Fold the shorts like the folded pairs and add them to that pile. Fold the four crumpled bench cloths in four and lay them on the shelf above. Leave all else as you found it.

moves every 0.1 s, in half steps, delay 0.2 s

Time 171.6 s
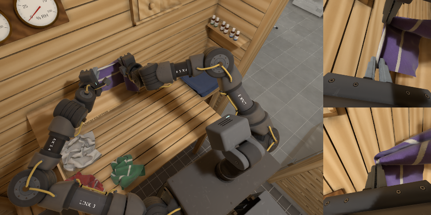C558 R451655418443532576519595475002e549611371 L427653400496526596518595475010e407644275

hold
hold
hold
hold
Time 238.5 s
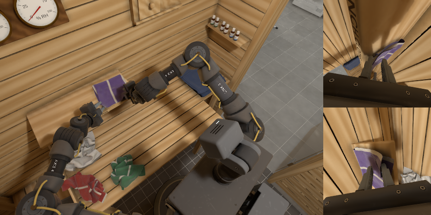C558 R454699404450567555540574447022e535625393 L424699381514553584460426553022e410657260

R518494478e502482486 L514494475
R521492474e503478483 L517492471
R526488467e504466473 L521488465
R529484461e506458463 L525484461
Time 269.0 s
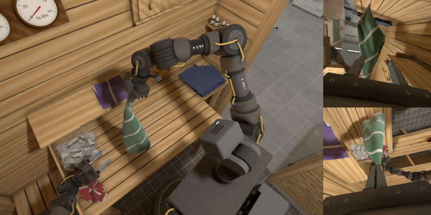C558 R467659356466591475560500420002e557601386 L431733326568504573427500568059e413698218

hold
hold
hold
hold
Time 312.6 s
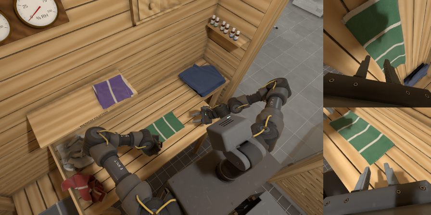C558 R555772402431571514499479598039e659689402 L497775361510587549508451587038e432683325

R428506522483532479500 L515502508496520527500
R428506516483532479503 L516502505496520527503
R428506514483532479500e352466540 L516502505496520527500
R431508510485532479503e350470526 L515504508495520525503
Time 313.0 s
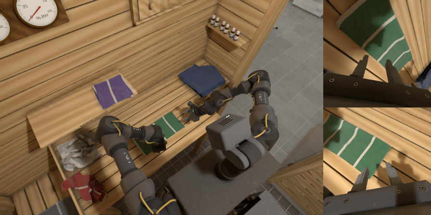C558 R540773407444581518517490598048e636688414 L500776363500589545528457586048e445679336

R432508507484532477500e352472514 L514504511495520525500e567496531
R433510505482532478503e360480503 L513504512496520527503e556512523
R435510499483534479500 L514504511496520527500
R436510494483532479500 L514506511496520527500
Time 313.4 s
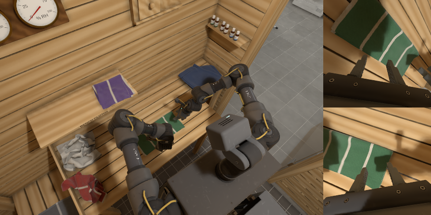C558 R526775410461590518537497593054e608682420 L503777365491590543547466582054e459676343

R436512489483532479500 L515506512495520525500
R434514488483530479504 L514508515495520525504
R433520482486528480500 L512514519496518522500
R428524478487528482500 L509520522496518522500
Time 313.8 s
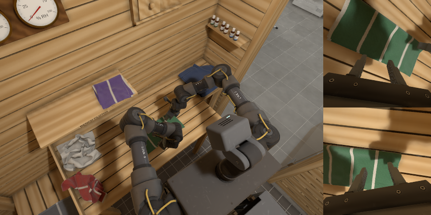C558 R514777409477596513556502583058e583681417 L506778367481589542563478575058e471678347

R429528475487526484500 L506524526497516521500
R433532473487524484504 L504526530497516521504e533532504
R436536470487524484500 L503528532496516520500e523546497
R439534468488524486500 L501528529496514518500e515550495
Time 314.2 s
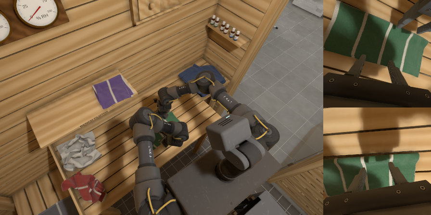C558 R500782405491599506571502571062e562685409 L507782372472586542573491567062e481681349

R460522478493516490500 L500518518497510513500
hold
L501500502
L503500501
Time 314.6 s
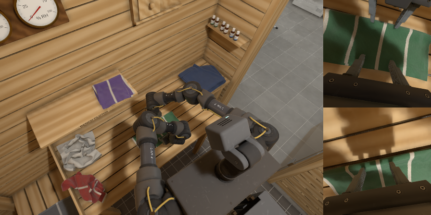C558 R490788399501600500579500561062e544691396 L507786377467584543579500561062e485689348

hold
R498500501
hold
R498498501 L499500498
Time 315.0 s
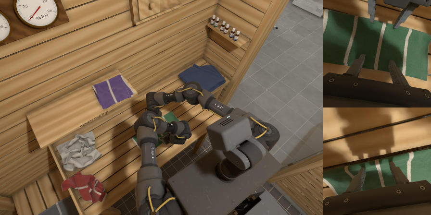C558 R490788400500600500579500561062e544691396 L508786377467584543579501561062e485689348

R498498501
hold
L499500498
hold
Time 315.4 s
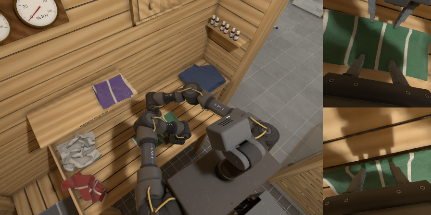C558 R490788400500600500579500561062e544691395 L507786377467584543579500561062e485689348

hold
R502508499 L500510500
R502518499 L502518499
R501524497 L502524499
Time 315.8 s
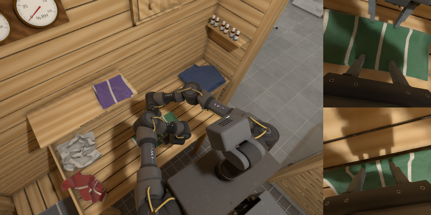C558 R490788400500600500579500561062e543691395 L507787377467584543579500561062e485689348

R500524496 L502524499e494532492
R501524497 L499524498e488536490
R501522497 L499522498e488534490
R501514497 L499514498
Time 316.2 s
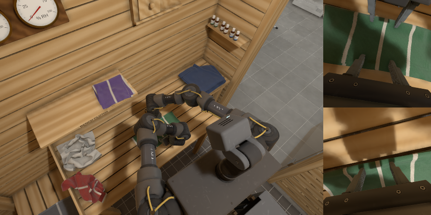C558 R490792399500600500579500561062e543694394 L507791376467584543579501561062e485693348

hold
L500506500
hold
R500502500500500500492 L500506500499500498492
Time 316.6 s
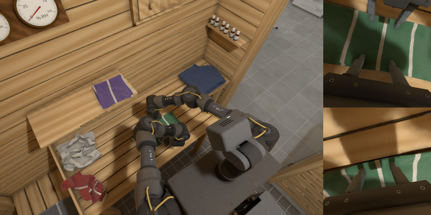C558 R490794399500600500579500561062e543695393 L507793376467584543580500561062e483697346

hold
R499502503 L500506500500500500492
R499502503
hold
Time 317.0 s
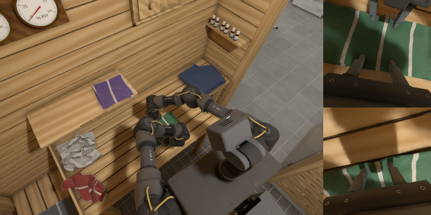C558 R490794399500600500579500561054e543696393 L507793376467584544580500561055e483697346

hold
R501502502500500500493 L500506500497500499493
hold
R499502503 L498506501499498498493
hold
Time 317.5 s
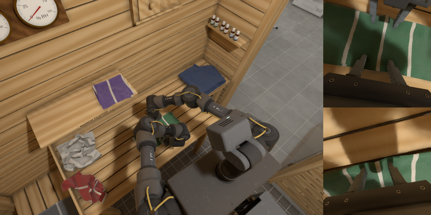C558 R490794399500600500579500561048e543696393 L507793376467583544580500560054e483697346

hold
hold
R498502501500500500493 L498506501498500501493
hold
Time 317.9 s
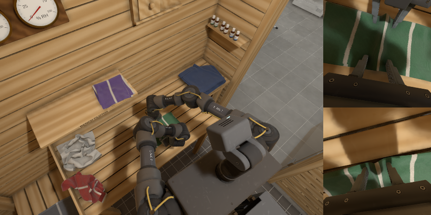C558 R490794399500600500579500561047e543696393 L507793376467584544579500561047e483697346

hold
L498506501499500498500
R498502501500500500493 L498506501499500498492
hold
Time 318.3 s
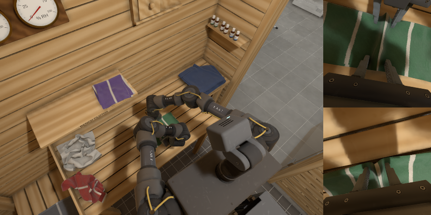C558 R490794399500600500579500561040e543696393 L507793376466583543579500561040e483697346

hold
hold
R499502503500500500493 L498506501500500500493
hold
hold
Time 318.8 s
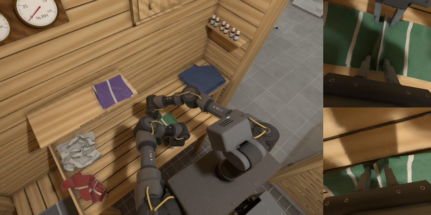C558 R490794399500600500579500561033e543696393 L507793377467584544579500561033e483697346

hold
R500502500500500500493 L498504501497500499493
hold
R499500503
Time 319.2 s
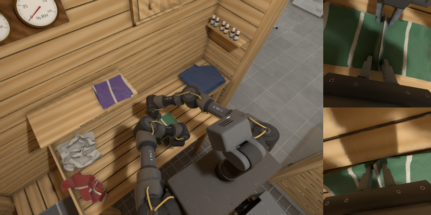C558 R490794399500600500579500561020e543696393 L507793377467583544580500561020e483697346

hold
R498502501500500500493 L498504501500500500492
hold
hold
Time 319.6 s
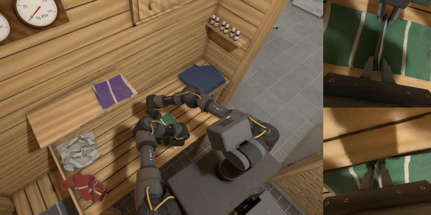C558 R490794400500600500579500561013e543695393 L507793377467584543580500561013e483697346

hold
R500500500500500500496 L498504501500498500496
hold
R499500503 L498504501
hold
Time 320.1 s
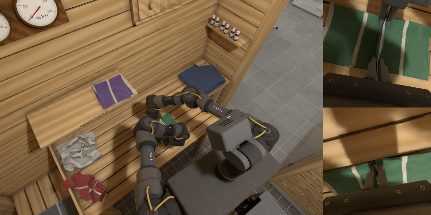C558 R490794399500600500579500561006e543696393 L507793377467584543579500561007e483697346

R498502501500500500495 L498504501499500498495
hold
L498504501
hold
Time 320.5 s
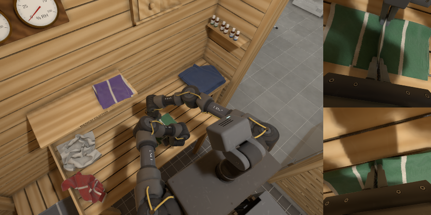C558 R489794400500600500579500561004e543696393 L507793377467584543579500561003e483697346

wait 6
R501502502
hold
hold
hold
R499480503 L498484501
R499460503 L500462500
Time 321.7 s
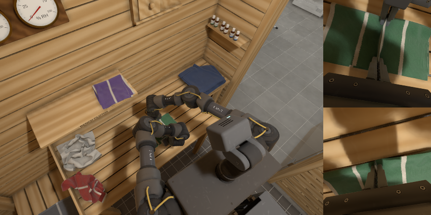C558 R490794400500600500579500561004e543696393 L507793377467584543579500561003e482697346

R499446503500502500500 L500446500500502500500
R504444498500504500500 L503444496500504500500
R506444499500506500500 L502444495501506502500e501444511
R508448498 L502448495e511436513
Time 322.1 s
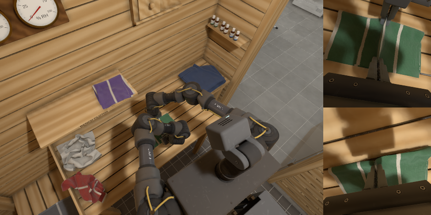C558 R489787400500600500580500560004e544691395 L507786377467584544580500560003e481693347

R504466500 L501466497e513452509
L501488497
hold
hold
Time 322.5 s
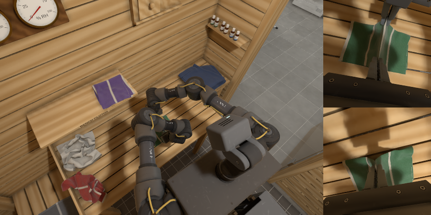C558 R491778400500600500581500559004e546685399 L507777376468584545581500558003e483682349

R500500500500502500500 L500500500499502498500
hold
hold
hold
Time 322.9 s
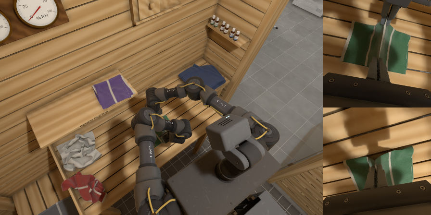C558 R491778400500600500581500558004e546685399 L507777376468584544581500558003e483682349

hold
hold
L502500499
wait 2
R504462500500512500500e505466511 L498462492500512500500e494450501
R508426498500526500500e513430516 L493426486500526500500e481408503
R513408498500536500500e514416520 L486410480500536500500e462396495
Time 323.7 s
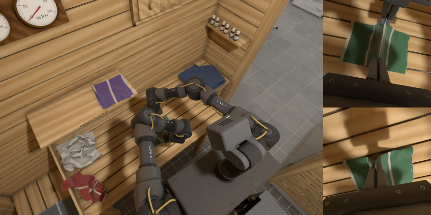C558 R491778400500600500582500558004e546685399 L507777376469584544582500558003e482682349

R518420496500538500500e519426515 L485424479500536500500e441424485
R518436496500538500500e520438512 L482438482500538500500e427446479
R519448497498540501500e519446511 L481448485498540501500e421456472
R520454495497540499500e521452510 L479454486497540499500e413462465
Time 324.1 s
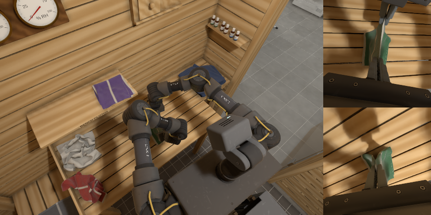C558 R493762399500600501593500538004e549672402 L505761372480584551593500537003e476665348

R522456491499540498500e521460510 L480456483499540498500e405474458
R524454490500540500500e521460510 L479456481501540497500e390486446
R522456487500540500500e521458507 L478456482502540499500e389498439
R518456487500540500500e518462504 L479458484500540500500
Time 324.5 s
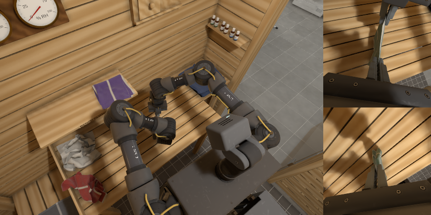C558 R498753398500600500599500511004e553662404 L501752369494584554599500511003e459657342

R515458486501540502500e517462503 L479458486501540502500
R514460484502540504500e519460502 L479460488502540504500
R512462480503538505500e519464502 L478460491504540507500
R512462479504538507500e520472504 L473462496504538507500
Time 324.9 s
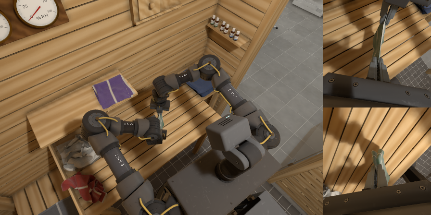C558 R501745395499600501599501484004e557654405 L497743366508584554599501484003e438656330

R511462477504538507500e515468499 L470462499505538506500
R511464477504538507500e513460494 L468464503505538506500
R508464476504538507500e510462493 L468464503504540509500
R507464474504540507500e508470494 L469462505504540509500
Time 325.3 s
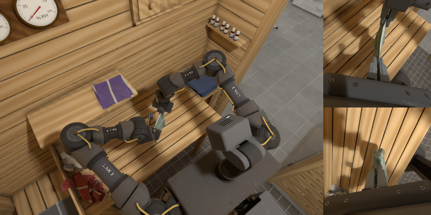C558 R503737391495600504591507459004e561647406 L491736366518583553591506459003e424655316

R506462477504540507500e505472493 L469462505504540507500
R505462479504538507500e502462486 L472462503505538506500
R501460484504538509500e500450478 L473462500506538508500
R496456487507534510500e499450476 L477456498507534510500
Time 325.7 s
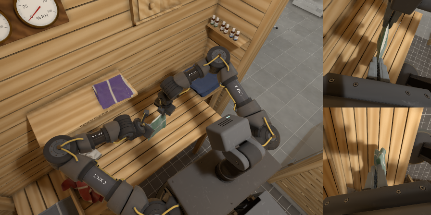C558 R505730386491599509576512437004e562641404 L485728366528583549577512437003e415654303

R491450491511528513500e500456478 L476450496511528513500
R486436494518518518500e502444468 L475438495518518518500
R480424496524508521500e503422452 L475426495525508523500
R478416496530502523500e502416441 L474416493530502525500
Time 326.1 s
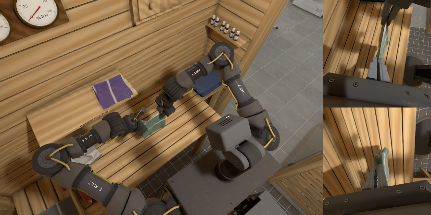C558 R503721384486598517560522423004e562631400 L480719366532581548560522423003e412651295

R477412494532500524500e502426441 L474414493530500525500
R475412495532500524500e500436442 L475414495530498525500
R472410498532500524500e501430430 L474412497530498525500
R471410501531500522500e503426420 L475410499530500525500
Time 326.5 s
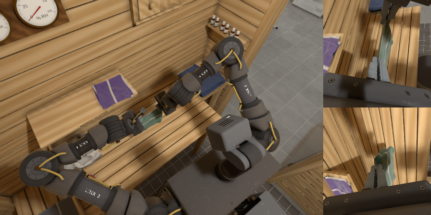C558 R498704383472589536553546429004e563617390 L475703365521574563553546429003e411641287

R471406501531500522500e505434421 L472406498530500523500
R470402502529500521500e508448436 L468402503529500521500
R465400506526500521500e512460447 L465402506526500521500
R460400513525500519500 L461400515525498519500
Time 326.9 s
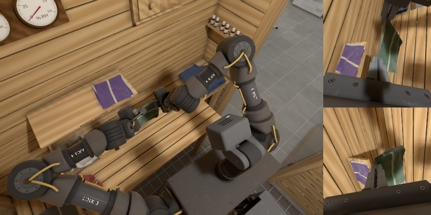C558 R493686383459574554544567441004e563603375 L470685365510562578544567441003e413632278

R458402519525500519500 L456402520525498519500
R454404523526500521500 L452404524525500519500
R445410530527500522500 L445410528526500521500
R437428534526500521500e478498475 L437428534525500519500e485522474
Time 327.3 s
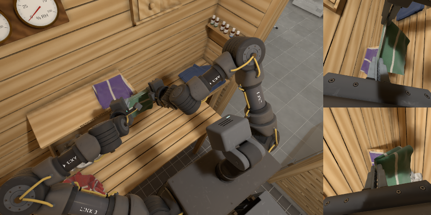C558 R485667386451558565535581453004e565597366 L462665368502549587535582454003e413628270

R429446540524500517500e467510483 L429448540524500517500e481534480
R422464550518500513500e460522496 L420464551518500513500
R418476559512500510500e457534513 L417476557512500510500
R416484565508500507500e454544525 L417484562508500507500
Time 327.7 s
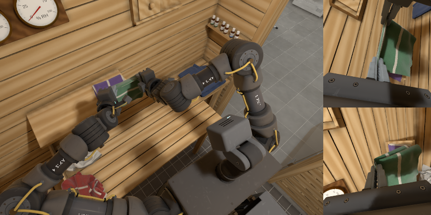C558 R472653392445540573524591468004e561596361 L449652375497534594524592468003e410632264

R420488567507498505500e454546525 L420488563507500505500
R423494565507498505500 L420490565508498503500
R428496561507500505500 L425492560506498504500
R451500540 L453496539
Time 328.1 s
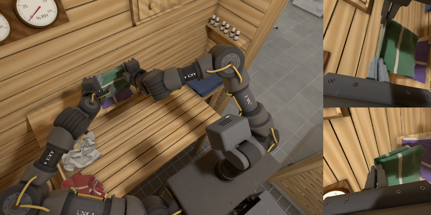C558 R456650405443534575520594473004e552604364 L433649387496529596520594472003e407639266

L481500516504500503500
R499500503 L500500500
hold
hold
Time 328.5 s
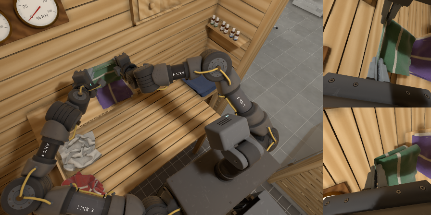C558 R447649412443531576519595475004e546610366 L424649395495526596519595475003e407642270

hold
hold
R499504503 L497500504
hold
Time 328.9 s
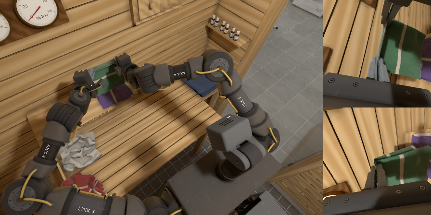C558 R448649412443531576518595475004e546610366 L425648394495526596518595475003e406643270

hold
hold
hold
hold
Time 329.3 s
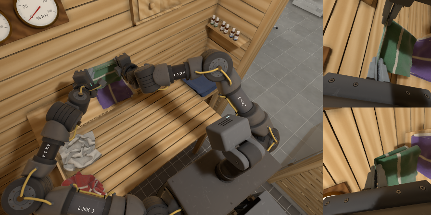C558 R448649412443531576518595475004e546610366 L425648394495526596518595475003e406643270

hold
hold
hold
hold
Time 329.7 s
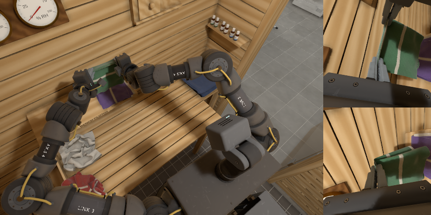C558 R448650412443531576519595475004e546610366 L424648394495526596518595475003e406643270

hold
hold
hold
hold
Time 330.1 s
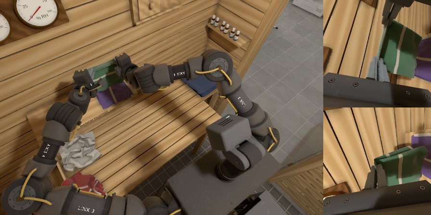C558 R448650412443531576519595475004e546610366 L425648394495526596518595475003e406643270

hold
hold
hold
hold
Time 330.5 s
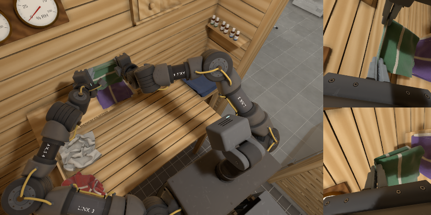C558 R448650412443531576519595475004e546610366 L425648394495526596518595475003e406643270

hold
hold
hold
hold
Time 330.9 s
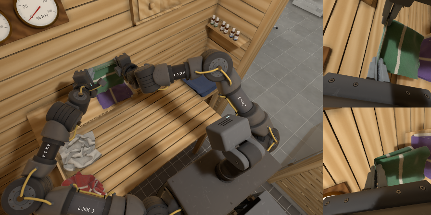C558 R448650412443531576519595475004e546610366 L425648394495526596518595475003e406643270

hold
hold
hold
hold
